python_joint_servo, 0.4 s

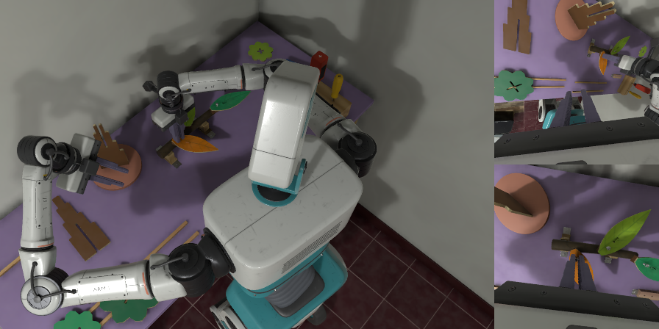R joints 86 6 -90 66 -93 89 -129, 523 -1 101, 0 0 -100, 17 -99 0, 8. L joints 76 63 -44 104 -61 107 -99, 385 241 311, -10 -50 -86, 52 -76 39, 24. Torso joints 384. Base. Camera -269 353 1422, 38 -31 -87, -60 -80 2
right.servo_j([1.505, 0.101, -1.562, 1.159, -1.629, 1.548, -2.255])
right.gripper.move(0.008)
left.servo_j([1.325, 1.092, -0.762, 1.809, -1.058, 1.862, -1.726])
left.gripper.move(0.024)
torso.move(0.384)
base.move(0.000, 0.000, 0.000)

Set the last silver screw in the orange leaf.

right.servo_j([1.501, 0.107, -1.564, 1.167, -1.631, 1.544, -2.253])
right.gripper.move(0.000)
